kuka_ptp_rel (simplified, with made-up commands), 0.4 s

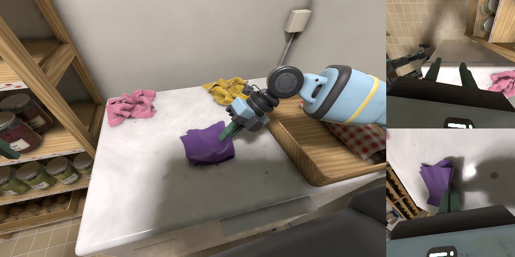R joints 104 61 -74 114 105 -67 48, 473 -190 23, 1 58 -82, -2 -82 -58, 3. L joints 143 60 -95 117 -74 98 -48, 440 285 132, 0 0 -100, 96 -27 0, 45. Torso joints 342. Base. Camera 212 -21 391, 65 -18 -74, -26 -96 0

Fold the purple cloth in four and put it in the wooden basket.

R: PTP_REL {A1 1.56, A2 -0.39, A3 0.68, A4 -0.23, A5 0.80, A6 -2.74, A7 -0.39}
R: GRIP(0.0)
L: PTP_REL {A1 0.01, A2 -0.05, A3 0.01, A4 0.01, A5 0.01, A6 0.01, A7 0.06}
